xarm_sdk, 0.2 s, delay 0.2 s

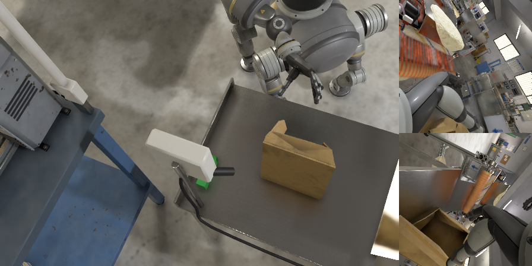R 456 -235 155, 74 -60 -29, 63 78 0, 81, tips 13 -10 103, 18 89 104, 3 90 105, -11 90 102, -24 88 86. L 585 -13 436, 29 -96 5, -89 -25 38, 81, tips 13 10 103, 18 -89 104, 3 -89 105, -11 -90 102, -24 -88 86. Camera 951 -530 1216, -43 0 -90, 35 92 -16
right.set_servo_cartesian([455.8, -234.5, 155.1, -179.1, 72.9, 141.7])
right.set_gripper_position(850)
right.move_thumb(12.5, -10.4, 103.3)
right.move_index(17.7, 89.0, 104.3)
right.move_middle(3.3, 89.6, 105.3)
right.move_ring(-10.5, 89.9, 102.2)
right.move_little(-23.7, 87.9, 85.7)
left.set_servo_cartesian([585.3, -12.7, 436.0, 82.8, -67.4, 23.6])
left.set_gripper_position(850)
left.move_thumb(12.6, 10.3, 103.3)
left.move_index(17.8, -89.0, 104.3)
left.move_middle(3.3, -89.5, 105.3)
left.move_ring(-10.6, -90.1, 102.1)
left.move_little(-23.6, -87.9, 85.7)

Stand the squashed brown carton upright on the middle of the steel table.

right.set_servo_cartesian([447.1, -238.1, 147.2, -178.2, 70.8, 138.9])
left.set_servo_cartesian([585.2, -12.7, 436.0, 82.8, -67.4, 23.6])
